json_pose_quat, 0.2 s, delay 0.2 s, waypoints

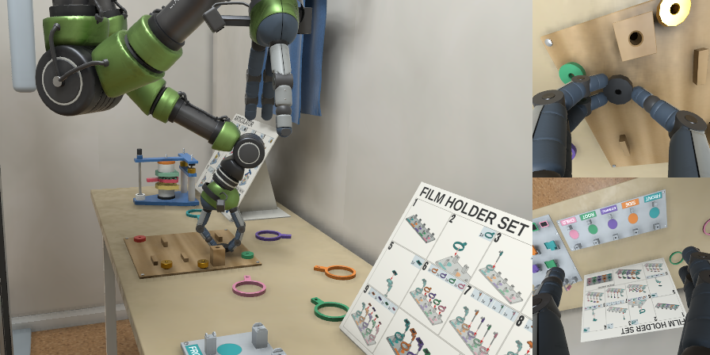R 302 -471 401, 0 1 -100, 14 99 1, 126, tips 0 -75 146, 12 74 147, -12 74 147. L 407 107 29, 5 -1 -100, -94 34 -5, 24, tips 0 19 144, 12 -23 146, -12 -22 146. Base. Camera 47 -1145 481, 34 91 -22, 94 -34 3
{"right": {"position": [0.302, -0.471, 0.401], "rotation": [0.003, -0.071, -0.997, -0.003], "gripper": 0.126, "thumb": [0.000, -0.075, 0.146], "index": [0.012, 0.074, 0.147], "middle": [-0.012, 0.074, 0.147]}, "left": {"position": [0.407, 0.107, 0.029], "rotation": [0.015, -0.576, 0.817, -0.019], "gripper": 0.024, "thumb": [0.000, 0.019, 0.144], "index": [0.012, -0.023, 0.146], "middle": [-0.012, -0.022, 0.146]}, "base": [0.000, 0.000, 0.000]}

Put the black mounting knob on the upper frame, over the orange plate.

{"right": {"position": [0.302, -0.470, 0.401], "rotation": [-0.003, -0.069, -0.998, -0.002]}, "left": {"position": [0.403, 0.156, 0.071], "rotation": [0.007, -0.741, 0.671, -0.019], "gripper": 0.010, "thumb": [0.000, 0.000, 0.136], "index": [0.012, -0.004, 0.139], "middle": [-0.012, -0.004, 0.140]}}
